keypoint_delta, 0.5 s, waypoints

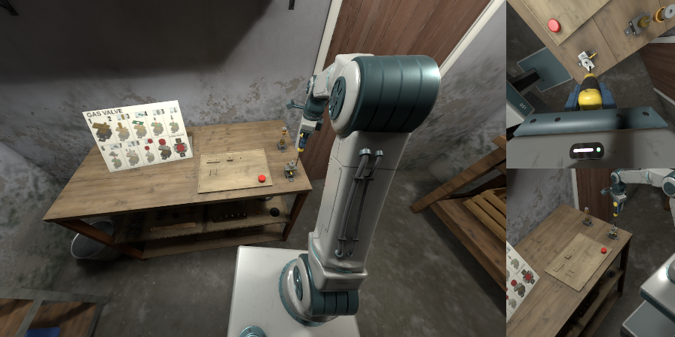R 213 468 540, 0 100 0, 39 0 92, 32. Camera 691, 0 77 64, 100 0 0

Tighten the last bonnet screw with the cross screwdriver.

R496504499478500550523500447
